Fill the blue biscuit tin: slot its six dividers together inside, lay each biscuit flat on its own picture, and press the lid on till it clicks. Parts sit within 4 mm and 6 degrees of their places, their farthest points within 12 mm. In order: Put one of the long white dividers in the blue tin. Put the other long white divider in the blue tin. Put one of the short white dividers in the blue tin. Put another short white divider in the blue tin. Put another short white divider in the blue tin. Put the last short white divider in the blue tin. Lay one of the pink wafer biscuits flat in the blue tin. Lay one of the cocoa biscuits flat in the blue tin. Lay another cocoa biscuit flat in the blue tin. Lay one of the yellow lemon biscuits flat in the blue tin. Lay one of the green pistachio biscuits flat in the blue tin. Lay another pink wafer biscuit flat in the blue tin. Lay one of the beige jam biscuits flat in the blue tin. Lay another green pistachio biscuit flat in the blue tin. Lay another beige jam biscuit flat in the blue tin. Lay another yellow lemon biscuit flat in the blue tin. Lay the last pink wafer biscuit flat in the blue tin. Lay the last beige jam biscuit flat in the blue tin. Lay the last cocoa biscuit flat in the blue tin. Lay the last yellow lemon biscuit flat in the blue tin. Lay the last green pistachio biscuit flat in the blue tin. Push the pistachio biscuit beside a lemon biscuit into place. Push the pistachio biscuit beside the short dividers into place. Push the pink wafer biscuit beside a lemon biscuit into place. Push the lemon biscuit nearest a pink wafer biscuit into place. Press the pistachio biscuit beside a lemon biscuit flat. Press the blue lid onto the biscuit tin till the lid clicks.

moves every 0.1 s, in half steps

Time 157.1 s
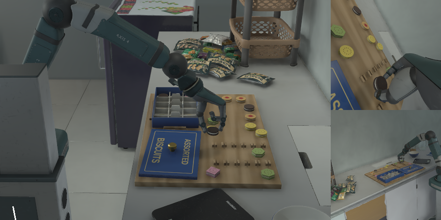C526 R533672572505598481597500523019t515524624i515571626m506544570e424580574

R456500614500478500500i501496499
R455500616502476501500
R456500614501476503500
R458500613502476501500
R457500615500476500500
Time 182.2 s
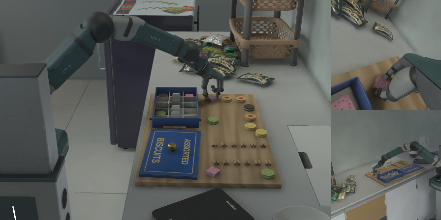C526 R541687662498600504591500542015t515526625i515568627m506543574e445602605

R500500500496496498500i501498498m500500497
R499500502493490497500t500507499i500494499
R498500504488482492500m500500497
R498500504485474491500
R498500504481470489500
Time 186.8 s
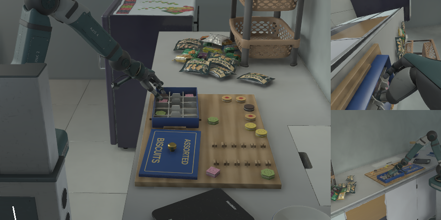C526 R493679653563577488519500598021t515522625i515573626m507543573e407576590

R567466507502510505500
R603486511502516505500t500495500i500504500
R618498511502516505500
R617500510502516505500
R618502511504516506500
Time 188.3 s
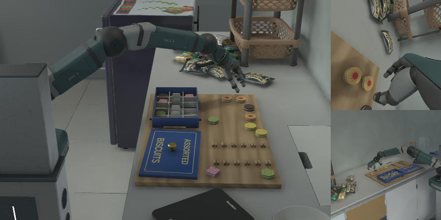C526 R567676660543587475550500587028t515517625i515576626m507543574e455615608

R504500500500500500500
hold
hold
hold
R498514499
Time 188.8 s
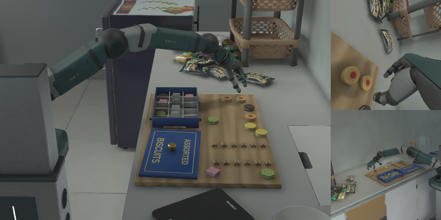C526 R568676660543586475550500586028t515517625i515576626m507543574e455616608

R497528501
R497542501
R499544502
R498540499
R500528500
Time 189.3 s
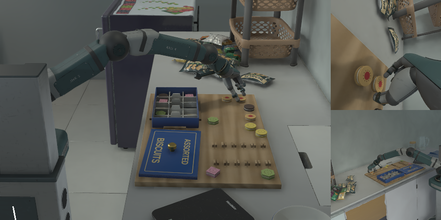C526 R568686660543587475550500586028t515517625i515576626m507543574e456618608

R500514500
hold
hold
Rt501508500i500492500
Rt500514500i500486500
Rt500514500i500486500
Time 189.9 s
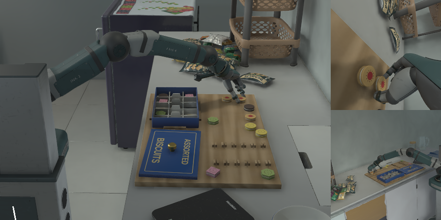C526 R568688660543586475550500586023t515520625i515573626m507543574e457619608

Rt500502499i500496499
R500496500t501503499i501495498m500500499
R500476500t501503498m500500497
R496450498
R478428494m500500497
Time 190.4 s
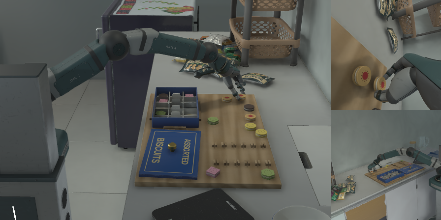C526 R568685660543587475550500586019t515522625i515569626m507543572e456617608

R453424487500498500500
R423448480498496499500
R400478473498496499500
R386498469500496500500
R385500468500496500500
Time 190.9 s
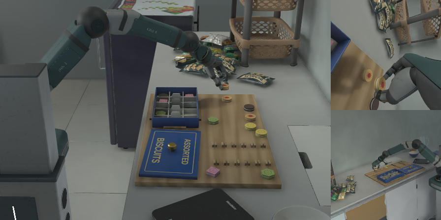C526 R548672654545586476548499588019t515523624i515569626m507543570e440595602

R384500470498494499500
R386502471497494501500
R386502469499494502500
R386500469499494502500
R386500471499494502500
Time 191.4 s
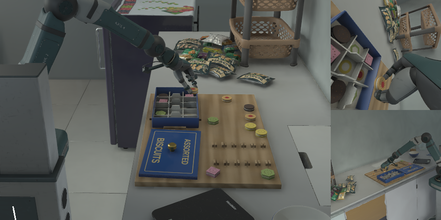C526 R518672646547585478543499590018t515523624i515569626m507543570e419580592

R387502472499492502500
R392508471500492500500
R404514475500492500500
R435526483
R470540493
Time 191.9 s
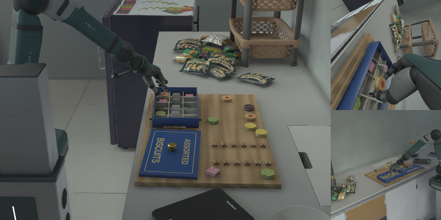C526 R493675640550585481537499593018t515523624i515569626m507543570e402574584

R492544498
R499536502499500502500
R499520502
R500508500
hold
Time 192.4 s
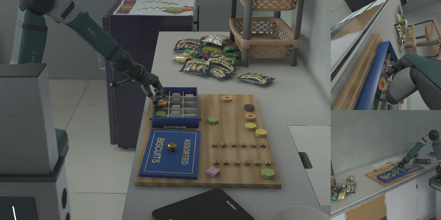C526 R492682640549585481537500593018t515523624i515569626m507543570e406575586

hold
Rt500502500i501498500
Rt500501500i500499500
Rt500499500i500501500
Rt500497500i500503500
Rt500495500i500505500
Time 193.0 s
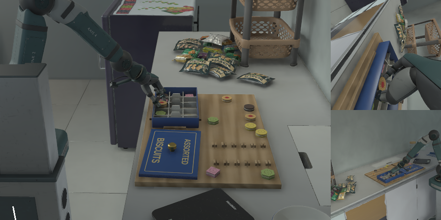C526 R492682640549585481537500593020t515521624i515570626m507543570e405575586

hold
Rt500499500i500504500m500500501
Rm500500503
R500496500
R500476500m500500503
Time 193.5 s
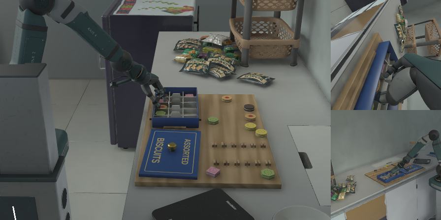C526 R492682640549585481537500593026t515519624i515575626m507543572e405575586

R504456497502502501500
R521458488506514507500
R542474480510524511500t500499500
R554492474513532515500
R556498471515534516500
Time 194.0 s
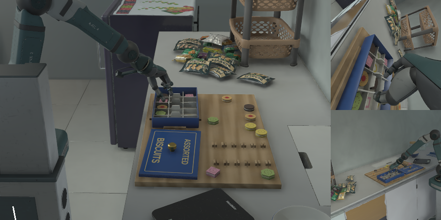C526 R498675637541589480548498588026t515519624i515576626m507543574e405575584

R556500469516534514500
R556500469516534514500
R556502469516534514500
R557500467516534512500
R557500467515534511500
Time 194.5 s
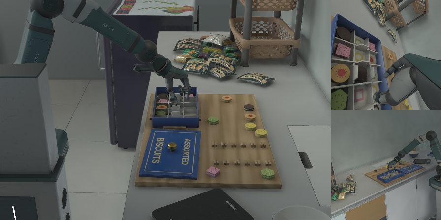C526 R511675630523596483573495569026t515518624i515576626m507543574e414577586

R557502467515532511500
R557502467516534512500
R558502465516534512500
R558500465517534510500
R558502465515534509500
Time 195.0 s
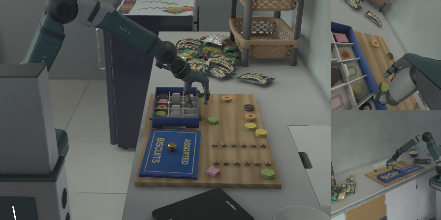C526 R525675622508599493590496543026t515518624i515576626m507543574e424581586

R555502466515532509500
R550502468515530509500
R541502473513524506500
R529500480509516504500
R514500489504508502500
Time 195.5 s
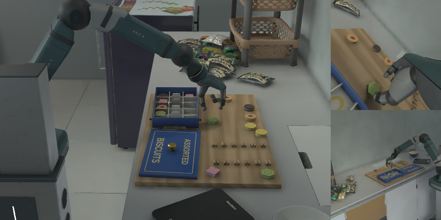C526 R538676615499600505599500517026t515518624i515576626m507543574e433586586

R504500495
hold
R500500500500500500500
R500502500
R499514502500498500500
R498528504498496499500
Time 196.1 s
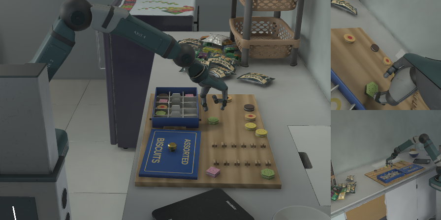C526 R539677615499600505599500516026t515518624i515576626m507543574e434586586

R497540505498496499500
R498544504498496499500
R499540502
R500530500
R498514499
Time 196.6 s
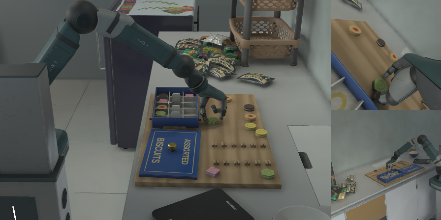C526 R539687615499600504598500518026t515518624i515576626m507543574e437589587

R498506499
hold
Rt500506500i500492499
Rt500512500i500486499
Ri500487500
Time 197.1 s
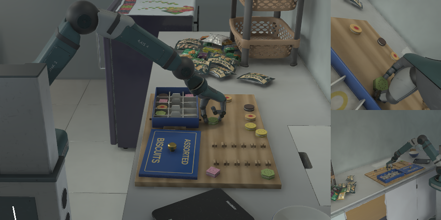C526 R538687615500600504598500518019t515523625i515569626m507543574e438589587

Rt500500499i500499500
R500496500t501501499i501498499m500500499
R500478500m500500497
R498454504t500505500i500495499
R489432515500498500500m500500497
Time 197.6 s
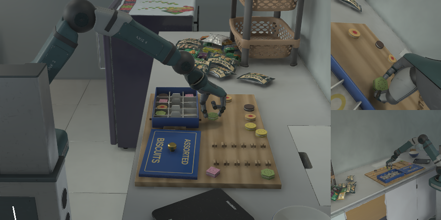C526 R538681616500600504598500519019t515522625i515569626m507543571e436588586

R479424530500494500500
R465446556502490501500
R449476580502486501500
R442496592502484501500
R440500596504484502500
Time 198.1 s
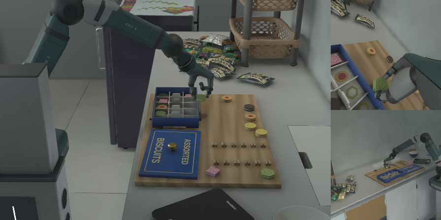C526 R527672633499600505596500529019t515522625i515569626m507543570e427583589

R440500596504484502500
R439500597504482502500
R440500596502482501500
R440502596504482502500
R446510587504484502500
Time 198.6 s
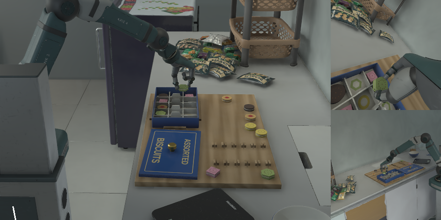C526 R512672657497600507590500544019t515522625i515569626m507543570e422582595

R455520572502488501500
R473532545501492503500
R485538522
R494536508
R496532503
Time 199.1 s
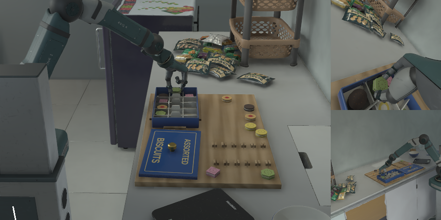C526 R507680664495600507588501548019t515522625i515569626m507543570e423584599

R500520500
hold
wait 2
Rt500502500i501498500
Rt500501500i500499500
Rt500498500i500502500
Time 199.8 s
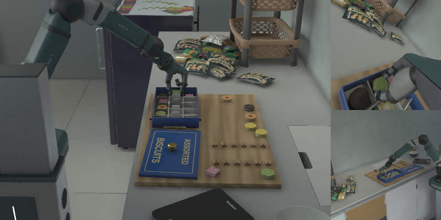C526 R507682665495600507588500548020t515522625i515570626m507543570e424585600

Rt500496500i500504500
Rt500496500i500504500
Rt500498500i500504500m500500501
Ri500502500m500500502
Rt500501499i500500499m500500503
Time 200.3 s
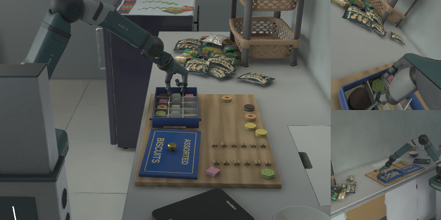C526 R507682665495600507588500548026t515518625i515575626m507543571e424585600

hold
Rm499500502
R500486500t500501500
R500464500
R521456499499500497500m500500501
R559466497497502496500
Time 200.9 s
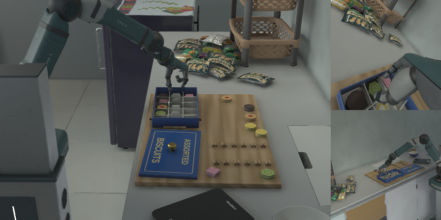C526 R508677664496600507588500548024t515520624i515574625m506543574e423584599

R593486495495502497500t500497500i500503500
R609498494495502497500
R612502491495502496500
R613504489495502496500
R609504489495500496500
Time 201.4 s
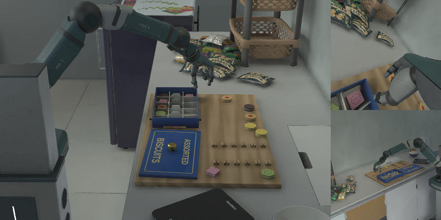C526 R535675663498600502589500546028t515517624i515577625m506543574e439595603

R606504490495500496500
R590502491495500496500
R569504495
R542500495499500497500
hold
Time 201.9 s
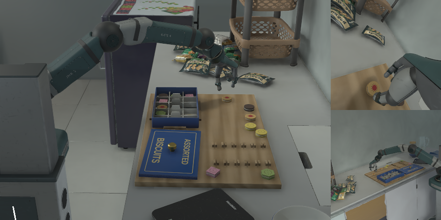C526 R555676661500600499589500546028t515517624i515577625m506543574e452611606

hold
hold
R500500500
R500508500
R500520500
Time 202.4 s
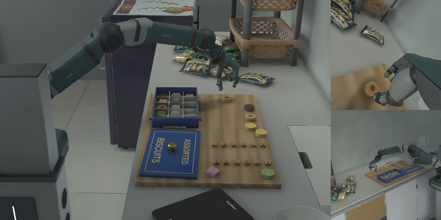C526 R556677661501600499589500546028t515517624i515577625m506543574e452611606

R499534502
R499544502
R500544500
R500534500
R500520500
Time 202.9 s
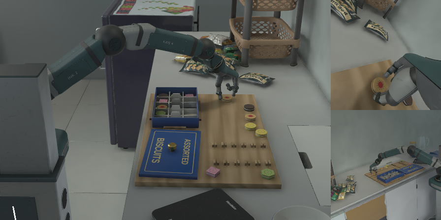C526 R556686661501600499589500546028t515517624i515577625m506543574e454613607

R500510500
R500502500
hold
Rt500513500i500489500
hold
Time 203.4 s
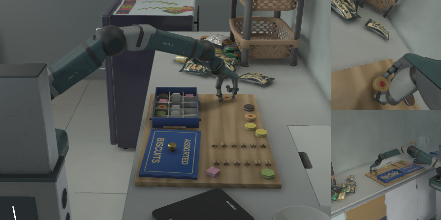C526 R556687661501600499589500546025t515519624i515575625m506543574e454614607

Rt500512500i500489500
Rt501501499i501498499
Rt501501499m500500498
Ri501498499m500500497
R500488500t500503499i500497500
R500466500m500500497
